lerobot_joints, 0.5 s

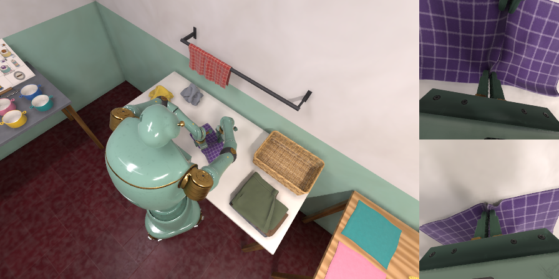R joints 63 1 -73 43 94 -95 -88, 516 -44 15, -15 7 -99, -40 -92 -1, 6. L joints 68 14 -104 94 75 -82 90, 396 10 15, 15 -6 -99, -40 -92 0, 5. Torso joints 368. Base. Camera -155 -414 1288, 43 29 -86, 64 -77 6
{"right_j1.pos": 62.7, "right_j2.pos": 1.5, "right_j3.pos": -73.5, "right_j4.pos": 43.0, "right_j5.pos": 94.2, "right_j6.pos": -95.5, "right_j7.pos": -88.5, "right_grip.pos": 5, "left_j1.pos": 68.1, "left_j2.pos": 14.4, "left_j3.pos": -103.9, "left_j4.pos": 93.7, "left_j5.pos": 75.2, "left_j6.pos": -81.8, "left_j7.pos": 89.7, "left_grip.pos": 5, "t1.pos": 368.2, "forward.pos": 0.0, "left.pos": 0.0, "turn_left.pos": 0.0}

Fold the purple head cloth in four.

{"right_j1.pos": 64.7, "right_j2.pos": 5.0, "right_j3.pos": -72.7, "right_j4.pos": 52.1, "right_j5.pos": 98.4, "right_j6.pos": -102.6, "right_j7.pos": -80.7, "right_grip.pos": 0, "left_j1.pos": 71.9, "left_j2.pos": 15.7, "left_j3.pos": -102.6, "left_j4.pos": 98.8, "left_j5.pos": 80.0, "left_j6.pos": -86.1, "left_j7.pos": 92.7, "left_grip.pos": 0, "t1.pos": 368.3, "forward.pos": 0.0, "left.pos": 0.2, "turn_left.pos": 0.0}
